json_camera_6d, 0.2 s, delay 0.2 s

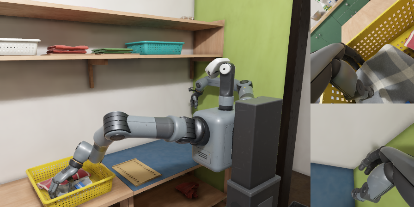R 317 21 1800, 2 98 20, -14 -20 97, 45, tips 17 16 124, 26 78 124, 6 78 125, -15 78 121. L -434 419 1038, -3 99 16, 76 -8 64, 54, tips 17 -11 124, 27 -82 125, 6 -82 125, -16 -83 121. Base. Camera 663, -2 -98 -20
{"right": {"position": [0.317, 0.021, 1.800], "rotation": [-0.990, 0.048, -0.136, -0.142, -0.199, 0.970], "gripper": 0.045, "thumb": [0.017, 0.016, 0.124], "index": [0.026, 0.078, 0.124], "middle": [0.006, 0.078, 0.125], "ring": [-0.015, 0.078, 0.121]}, "left": {"position": [-0.434, 0.419, 1.038], "rotation": [-0.648, -0.137, 0.750, 0.761, -0.079, 0.643], "gripper": 0.054, "thumb": [0.017, -0.011, 0.124], "index": [0.027, -0.082, 0.125], "middle": [0.006, -0.082, 0.125], "ring": [-0.016, -0.083, 0.121]}, "base": [0.000, 0.000, 0.000]}

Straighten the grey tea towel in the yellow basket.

{"right": {"position": [0.317, 0.021, 1.800], "rotation": [-0.990, 0.048, -0.135, -0.142, -0.199, 0.970], "gripper": 0.045, "thumb": [0.017, 0.016, 0.124], "index": [0.027, 0.078, 0.125], "middle": [0.006, 0.078, 0.125], "ring": [-0.015, 0.078, 0.121]}, "left": {"position": [-0.433, 0.429, 1.040], "rotation": [-0.647, -0.138, 0.750, 0.762, -0.078, 0.643], "gripper": 0.054, "thumb": [0.017, -0.011, 0.124], "index": [0.027, -0.082, 0.125], "middle": [0.006, -0.082, 0.125], "ring": [-0.016, -0.083, 0.121]}, "base": [0.000, 0.000, 0.000]}
